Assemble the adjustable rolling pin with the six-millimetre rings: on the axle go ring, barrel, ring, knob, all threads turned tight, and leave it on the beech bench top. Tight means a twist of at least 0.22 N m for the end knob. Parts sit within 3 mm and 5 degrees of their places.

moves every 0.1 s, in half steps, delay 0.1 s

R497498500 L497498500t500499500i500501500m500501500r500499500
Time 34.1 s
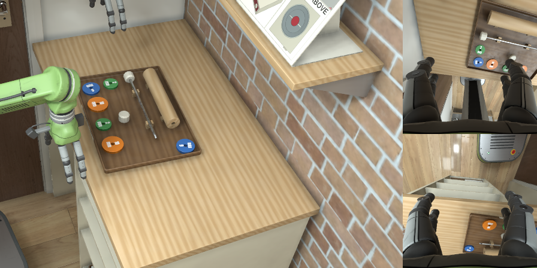C545 R449789501500600500448500586126t518426647i518574647m482574647r482426647e374745495 L464760624500600500552500414126t518574647i518426647m482426647r482574647e392715601

R508498512500492500500t500506500i500494500m500494500r500506500 L494502500501492499500t500494500i500506500m500506500r500494500
R525496528500478500500t500512500i500489500m500489500r500511500 L490508498503480497500t500488500i500512500m500512500r500488500
R538494542500468500500t500511500i500489500m500489500r500511500 L487514498502470496500t500489500i500512500m500512500r500488500
R540494545500466500500t500509499i500490499m500490499r500510499 L489516499502466496500t500491500i500511500m500511500r500489500
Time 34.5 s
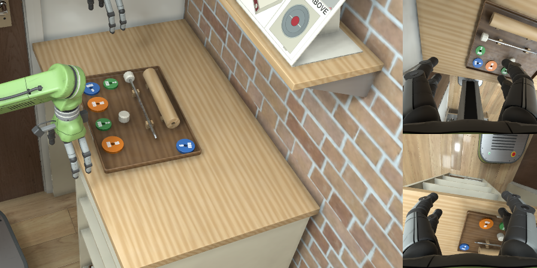C545 R453789504500600500440500580114t518435647i518565647m482565647r482435647e377745495 L463761624501600501559500420113t518565647i518435647m482435647r482565647e391717600

R540494545501466499500t500506500i500489500m500489500r500511500 L489516499502466496500t500494500i500511500m500511500r500489500
R540492545501466499500t500505500i500489500m500489500r500511500 L487514498503468497500t500495500i500511500m500511500r500489500
R540492545501466499500t500505500i500488500m500488500r500512500 L486514496503468497500t500495500i500511500m500511500r500489500
R539492543501466499500t500507500i500489500m500489500r500511500 L486514496503468494500t500493500i500511500m500511500r500489500
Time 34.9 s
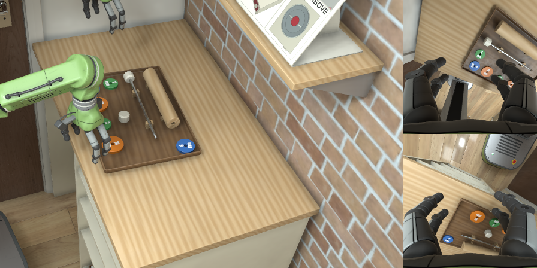C545 R462788514499600500422500563092t518444647i518552647m482552647r482448647e388744497 L461764624503600503577500436091t518556647i518449647m482449647r482551647e388722599

R539494543501466499500t500508500i500489500m500489500r500511500 L487516498503468494500t500492500i500511500m500511500r500489500
R539494543500466497500t500508500i500488500m500488500r500512500 L489514497502468496500t500491500i500512500m500512500r500488500
R539494546500466497500t500509500i500488500m500488500r500512500 L489514497502468496500t500491500i500512500m500512500r500488500
R540492545501466499500t500509500i500488500m500488500r500512500 L487516498502468496500t500491500i500512500m500512500r500488500
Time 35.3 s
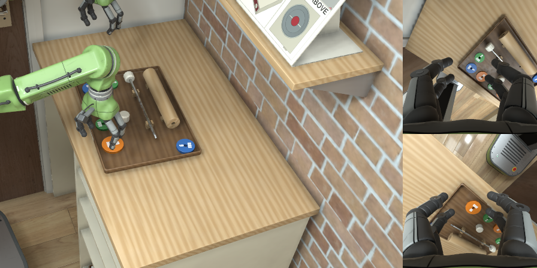C545 R471787523500600500409500541069t518453647i518538647m482538647r482462647e398742501 L459768623506600506590497456068t518546647i518462647m482462647r482538647e385727598

R540492545500468500500t500509500i500488500m500488500r500512500 L487516498502468496500t500492500i500505500m500505500r500495500
R539492543500468500500t500511500i500488500m500488500r500512500 L487514498502468496500t500489500i500505500m500505500r500495500
R539492543501466499500t500512500i500487500m500487500r500513500 L487514498502468496500t500495500i500502500m500502500r500498500
R540492545501466499500t500512500i500494500m500494500r500506500 L487514498503468494500t500493499i500514497m500514497r500486497
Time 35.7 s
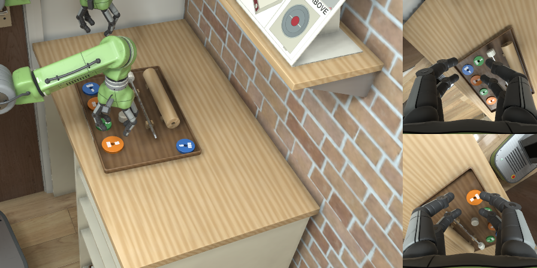C545 R480786532499600499402499518042t518466647i518524647m482524647r482476647e408739506 L457771623507599509598495479048t518534647i518471647m482471647r482529647e382732596

R539494546501466499500t500512500i500494500m500494500r500506500 L487514498502470493500t500497500i500501500m500501500r500499500
R539492543501466499500t500512500 L487516498500470494500t500495499i500505499m500505499r500495499
R539492543500466497500t500506498i500488496m500488496r500512496 L489514499500468494500t500497500i500494501m500494501r500506501
R540492545500466497500t500502500i500499500m500499500r500501500 L487514498502468493500
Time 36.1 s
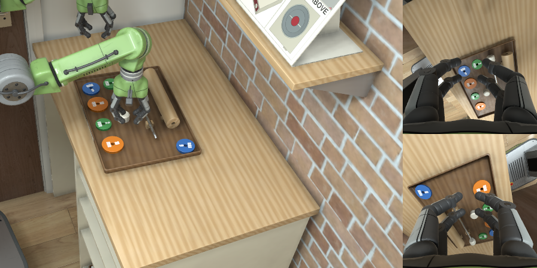C545 R488785541499600500400499496022t518480647i518517647m482517647r482483647e418735511 L456774623509599511600491498038t518530647i518476646m482476646r482524646e379736595

R539494546501466499500t500504499i500496499m500496499r500504499 L487514498502468493500
R539492543501468499500t500512497i500488495m500488495r500512495 L489516497500468494500
R539492543501468499500t500501501i500503501m500503501r500497501 L489516497500468494500
R539492543501466499500t500497501 L487514498502468493500
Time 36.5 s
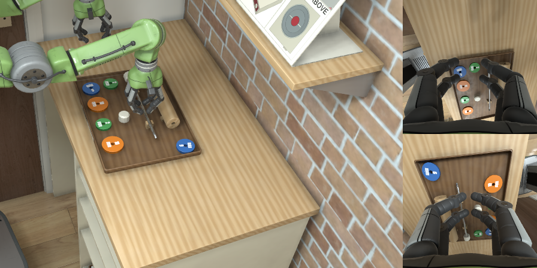C545 R498784551499600500405499469001t518489645i518507643m482507644r482493644e427729518 L454778622511598515596486524040t518528646i518472647m482472647r482528647e376740594

R535494539501468499500 L487512498502472493500
R528494531500474497500 L490510498500476494500
R519494524500482497500 L493508498500484497500
R511496515501490499500 L496504498500490497500
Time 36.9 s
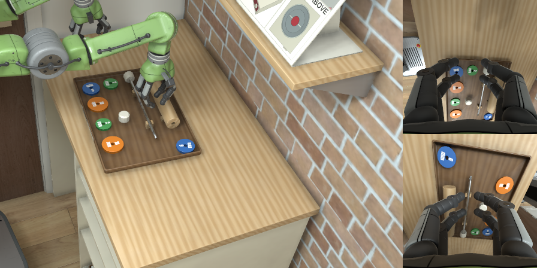C545 R505783559500600499414499450016t518484646i518516647m482516647r482484647e436723524 L452781622512598518589482542040t518528646i518472647m482472647r482528647e373743592

R504498507501494499500 L496500498500494497500
R501498501 L496498498500496500500
R499496501 L496498498
L497500500500500500500
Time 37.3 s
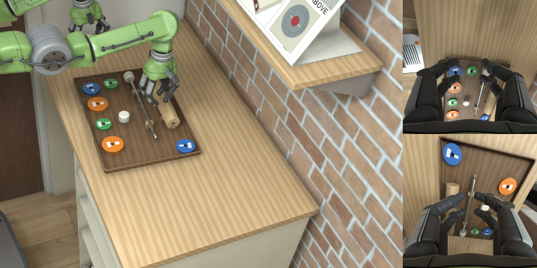C545 R507783560500600500416500446016t518484646i518516647m482516647r482484647e438721525 L452781622512598518587481546040t518528646i518472647m482472647r482528647e373744592

R497498500
hold
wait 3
R496496498 L496496498
R494496500 L494496500
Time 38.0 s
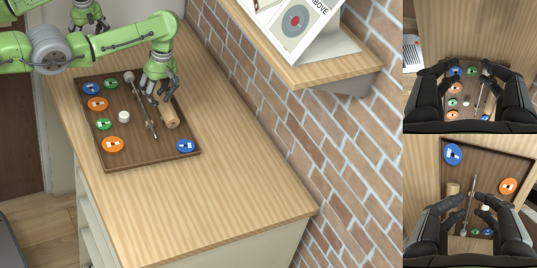C545 R507783561500600500416500446016t518484646i518516647m482516647r482484647e438721525 L452781622512598518587481546040t518528646i518472647m482472647r482528647e373744592

R494496500
hold
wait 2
R496504498 L497502500
R496516498e504510502 L497514500e504518502
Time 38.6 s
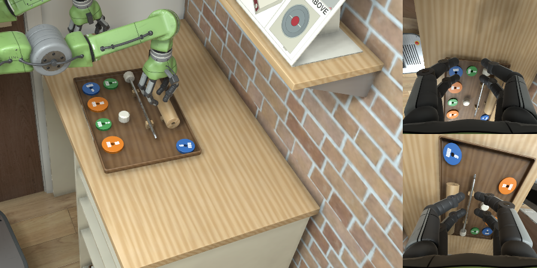C545 R507783561500600500416500446016t518484646i518516647m482516647r482484647e437721525 L451781622512598518587481546040t518528646i518472647m482472647r482528647e373744592

R497532500e504528502 L497532500e504536502
R497546500e506542503 L497548500e503546500
R499552499e504546502 L499552499e500546500
R497550500e504544502 L499550499e501546501
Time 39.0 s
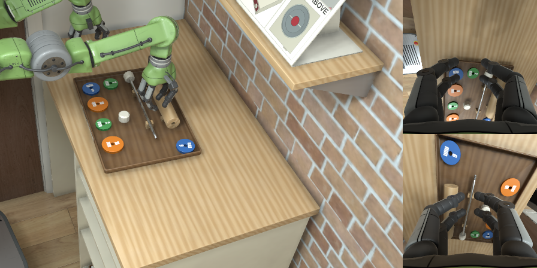C545 R507789561500600500416500446016t518484646i518516647m482516647r482484647e437727525 L451787622512598518587481546040t518528646i518472647m482472647r482528647e373750592

R497546500e504544502 L497546500e503546500
R497536500e504542502 L497536500e504542502
R496522498e504532502 L496524498e504532502
hold
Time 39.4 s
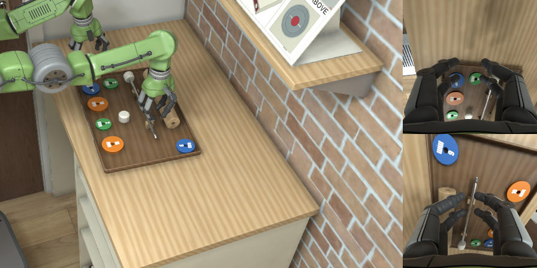C545 R507800561500600500416500446016t518484646i518516647m482516647r482484647e437736525 L451798622512598518587481546040t518528646i518472647m482472647r482528647e372760592

hold
hold
L497500500
hold
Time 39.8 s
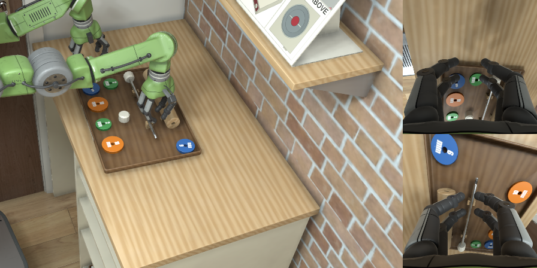C545 R507800560500600500416500446016t518484646i518516647m482516647r482484647e437738525 L451799622512598518587481546040t518528646i518472647m482472647r482528647e372762592

B503500498
B511498491
B522495482
B533493473
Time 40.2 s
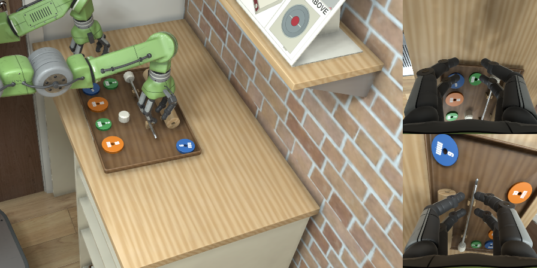C545 R508800559501600500415501447016t518484646i518516647m482516647r482484647e439738525 L453798621512598518587481545040t518528646i518472647m482472647r482528647e375762592

B539492469
B539492469
B533493474
B522496482
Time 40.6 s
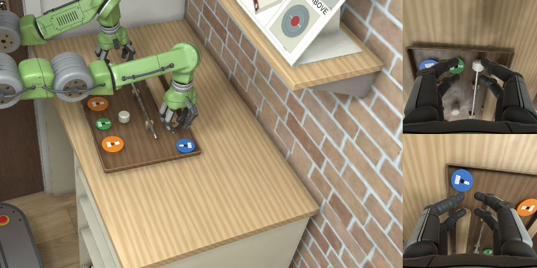C545 R526801550500600500411500454016t518484646i518516647m482516647r482484647e453738521 L476799617513598517591481538040t518528646i518472647m482472647r482528647e395762594

B509498492
hold
hold
hold
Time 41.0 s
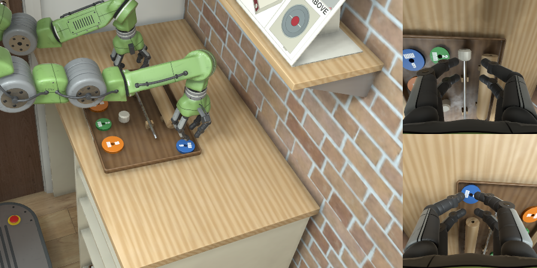C545 R532801546500600500410500457016t518484646i518516647m482516647r482484647e457739519 L485799614514598517592481535040t518528646i518472647m482472647r482528647e401762593

hold
hold
hold
hold
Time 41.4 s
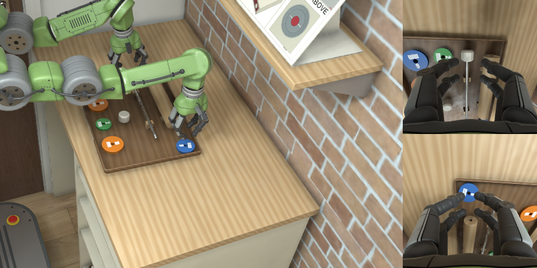C545 R531801546500600500410500457016t518484646i518516647m482516647r482484647e458738519 L484799614514598516592481535040t518528646i518472647m482472647r482528647e402762594

hold
hold
hold
hold
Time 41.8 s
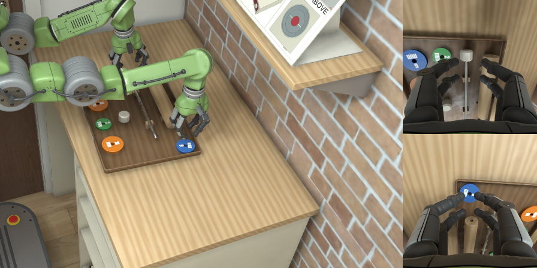C545 R531800546500600500410500457016t518484646i518516647m482516647r482484647e458738519 L483799614514598517592481535040t518528646i518472647m482472647r482528647e402762594

hold
hold
hold
hold
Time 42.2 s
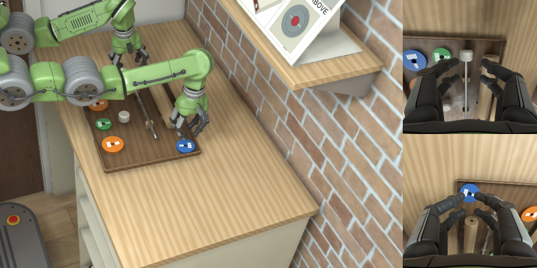C545 R531801546500600500410500457016t518484646i518516647m482516647r482484647e458738519 L484799614514598516592481535040t518528646i518472647m482472647r482528647e402762594

R497524500
R500552503
R500560503
R500548503
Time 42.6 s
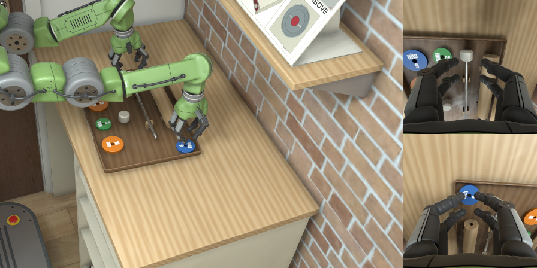C545 R531806546500600500410500457016t518484646i518516647m482516647r482484647e458740519 L483799614514598517592481535040t518528646i518472647m482472647r482528647e402762594

R499532501
R497518500
R497508500
R496504498
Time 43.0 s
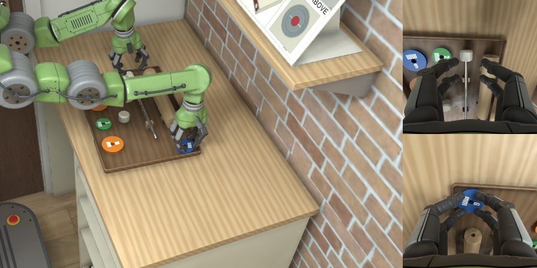C545 R532814546500600500410500457016t518484646i518516647m482516647r482484647e459742520 L484799614514598517592481535040t518528646i518472647m482472647r482528647e402762594

hold
hold
R490504498
R485504498
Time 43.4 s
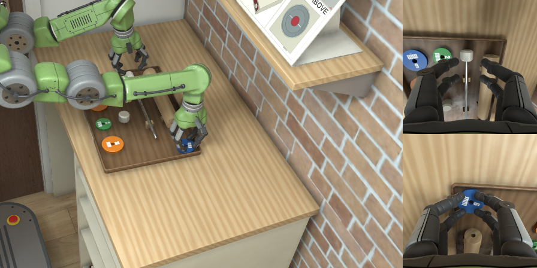C545 R532814546500600500410501457016t518484646i518516647m482516647r482484647e459742520 L484799614514598517592481535040t518528646i518472647m482472647r482528647e402762594

R480504496i500501500m500501500
R479504498
R479504498
R480504496
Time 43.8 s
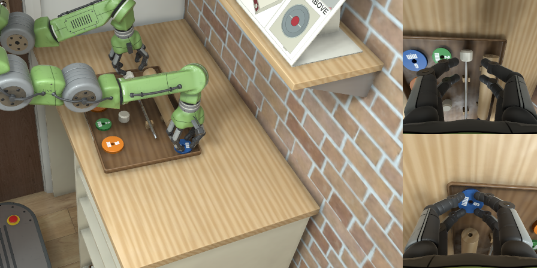C545 R529814546501600500410501457015t518484646i518515646m482515646r482484647e456744519 L484799614514598517592481535040t518528646i518472647m482472647r482528647e402762594

R480504496
R480504496i500502501
R482504495m500502501
R483504496
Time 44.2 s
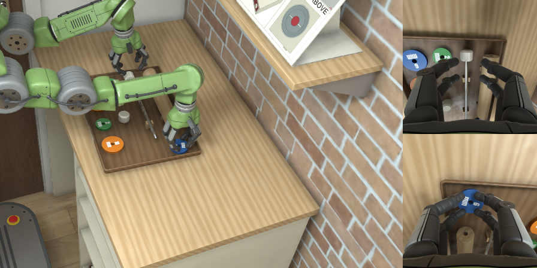C545 R526814546501600501410501457016t518484646i518515646m482515646r482484647e453746518 L484799614514598516592481535040t518528646i518472647m482472647r482528647e402762594

hold
R490504498
hold
hold
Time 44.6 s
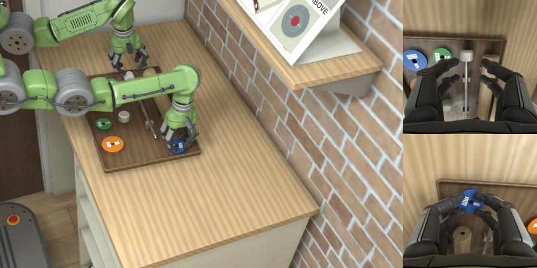C545 R525814546501600500410501457016t518484646i518515646m482516646r482484647e452747518 L484799614514598517592481535040t518528646i518472647m482472647r482528647e402762594

hold
R494492497t500497501i500505501m500505501r500497500
R494478497t500492501i500512501m500512501r500491500
R497468500t500487500i500516500m500516500r500486500
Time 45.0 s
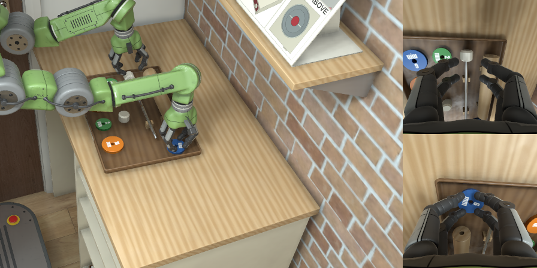C545 R524814545500600500410500457018t518483646i518517647m482517647r482484647e452747518 L484799614514598517592481535040t518528646i518472647m482472647r482528647e402762594

R497466500t500485500i500515500m500515500r500484500
R497470500i500509499m500509499
R497476500
R497484500r500498500
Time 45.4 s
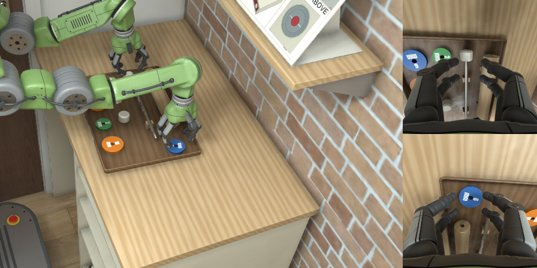C545 R524807545501600500410501457050t518467647i518533647m482533647r482468647e451746518 L484799614514598517592481535040t518528646i518472647m482472647r482528647e402762594

R497490500
R499494499
hold
R497496500
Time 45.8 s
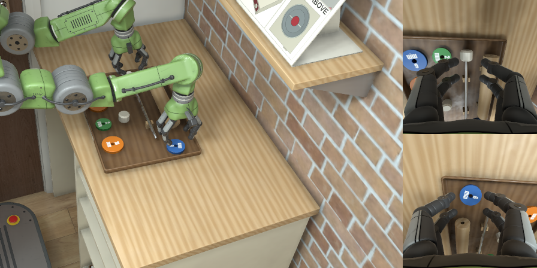C545 R524805545500600500410500457052t518466647i518534646m482534646r482466647e451745518 L484799614514598517592481535040t518528646i518472647m482472647r482528647e402762594

hold
R497498500
hold
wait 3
R494518500 L496524496
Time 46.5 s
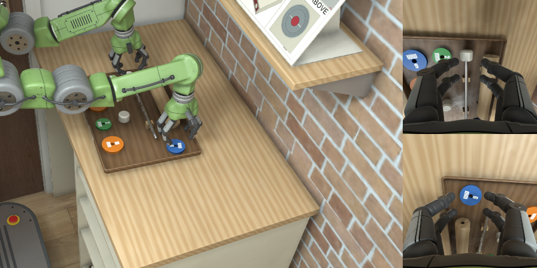C545 R524805545500600500410500457052t518466647i518534646m482534646r482466647e451745518 L484799614514598517592481535040t518528646i518472647m482472647r482528647e402762594

R493536501 L495548494
R493542501 L496554496
R497534500 L500544500
R497526500 L501534501
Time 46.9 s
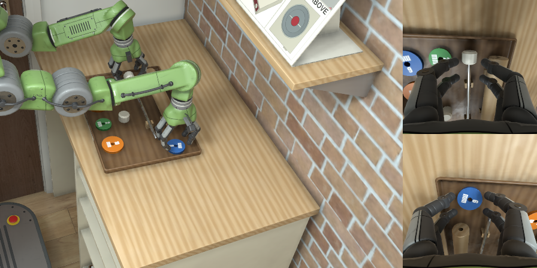C545 R523812545500600500410500457052t518466647i518534646m482534646r482466647e451747518 L483808613514598517592481535040t518528646i518472647m482472647r482528647e400764593

R497518500 L500526503
R497512500 L498516504
R497506500 L497510503
R496504498 L499506501
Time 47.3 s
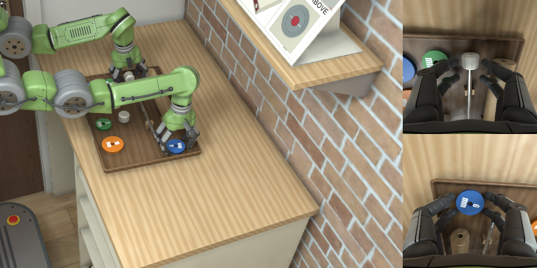C545 R524816546500600500410500457053t518466647i518534646m482534646r482466647e451748518 L484813614514598517592481535040t518528646i518472647m482472647r482528647e400766593

hold
hold
R497504500
hold
Rm500500501
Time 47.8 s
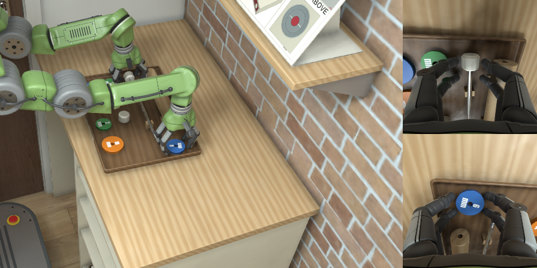C545 R524816546500600500410500457053t518466647i518534646m482535646r482466647e451749518 L484814614514598517592481535040t518528646i518472647m482472647r482528647e400766593

Ri500500501
hold
L500500500
hold
L500500500
hold
Ri500501500m500501500
hold
Rt500506500i500495500m500495500r500505500 L499498501501500501500t500495500i500505500m500505500r500495500
L500500500504498504500
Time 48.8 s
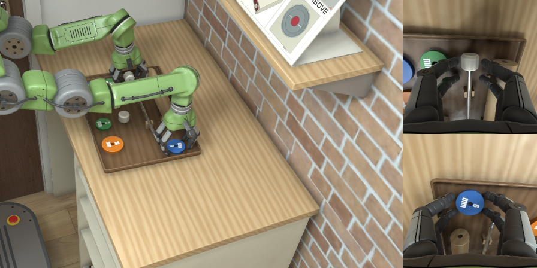C545 R524816546500600500410500457052t518466647i518534647m482534647r482466647e451748518 L484814614514598517592481535040t518528646i518472647m482472647r482528647e400766593

Rt500506500r500505500 L501500499507498510500t500495500i500505500m500505500r500495500
Ri500495500m500495500r500505500 L500502497508498515500t500495500i500505500m500505500r500495500
Ri500498500m500498500r500502500 L501502499509498516500t500501500i500501500m500505500r500495500
Rt500511496i500484496m500484496r500514496 L501502499510498518500t500501500m500505500r500495500
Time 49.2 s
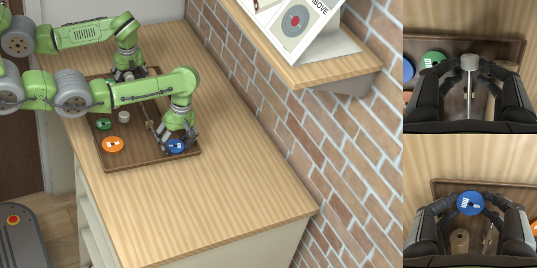C545 R523816546500600500410500457044t518471647i518532647m482532647r482469647e451748518 L484814614509598520592484535031t518523647i518476647m482477647r482523647e404763593

Rt500520493i500472491m500472491r500526491 L501502499510500518500m500505500r500495500
Rt500522492i500469489m500469489r500528490 L501502499508500515500m500505500r500495500
Rt500518494i500473491m500473491r500524492 L499504499507498510500m500504500r500495500
Rt499516495i500476493m500476493r500521494 L500502500505498506500m500504501r500495500
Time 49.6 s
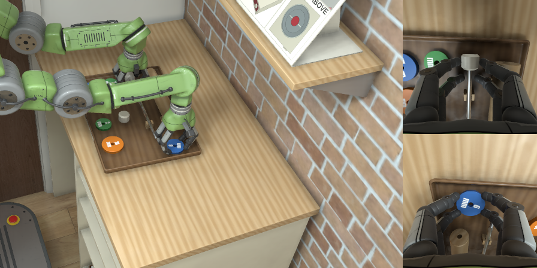C545 R523816545500600500410500457038t519475646i518529646m482529646r482474646e451748518 L485814614496596527593494535032t518524647i518476647m482483646r482517647e410759591

Rt499515496i500478494m500478494r500519495 L499502501503500503500m500504501r500495500
Rt499513496i500480494m500480494r500517495 Lm500504501r500495500
Ri500481495m500481495r500516495 Lm500505500r500495500
Rt500512497i500482496m500482496r500515496 Lm500506500r500495500
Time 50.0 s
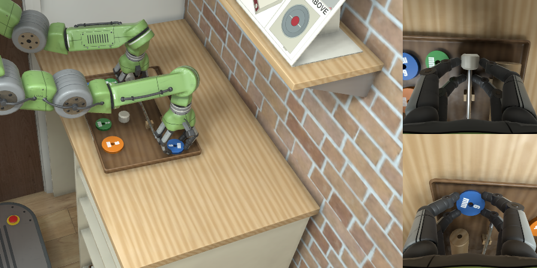C545 R523816545500600500410500457038t519474646i518529646m482529646r482474646e451748518 L485814614493595529593496535032t518524647i518476647m482486647r482512647e412757591

Ri500483496m500483496r500514496 L499504501m500506500r500499500
Rt499511497 Lm500505500
Ri500484496m500484496r500513497 Lt500494498i500509497m500508496r500491496
Rt499510497r500512497 Lt500484495i500523492m500521489r500477488
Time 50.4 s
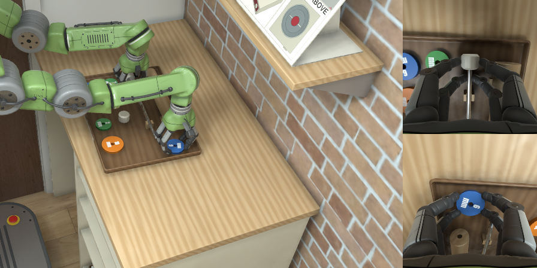C545 R523816546500600500410500457039t519474646i518529646m482529646r482473646e451748518 L485814614493595529593496535032t518524647i518476647m482491647r482510647e412757591

Ri500485497m500485497 Lt500475490i500534484m500531480r500466479
Lt500474488i500536482m500533478r500465477
Lt500477490i500532485m500526483r500473482
R497500500 L497500500t500475489i500535483m500529481r500469479
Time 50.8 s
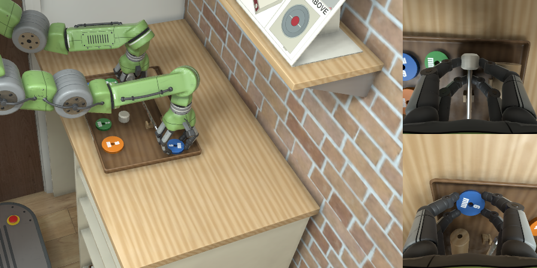C545 R524816546500600500410500457039t519474646i518529646m482529646r482473646e451748518 L485815614492595530593496535026t519521646i518479646m482496644r482503645e412757591

R497472500 L497478500m500529480
R497436500 L499450499499502499500r500469478
R496410498 L513434502499518499500t500478491i500532485m500526483r500472481
R490404501500500497500 L527436503499538499500t500481492i500529487m500523485r500475484
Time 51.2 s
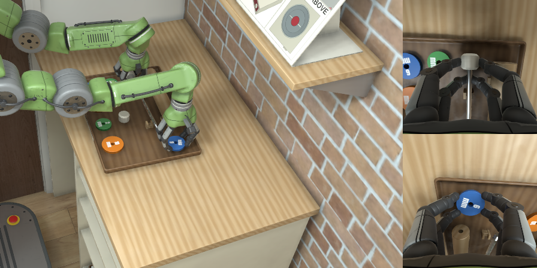C545 R524811546500600500410500457039t519474646i518529646m482529646r482473646e451747518 L485811614493595530594496535026t519521646i518479646m482496645r482503645e412757591

R474406504505500490500t500509497i500486496m500486496r500511497 L539452505497556500500t500478491i500532485m500526483r500473482
R456412510511498482500 L546468507499564499500t500476489i500536482m500529480r500470478
R431434516516498472500 L548478508499566499500
R412452522520498463500t499512497i500484496m500484496r500514496 L546478507500564497500r500469478
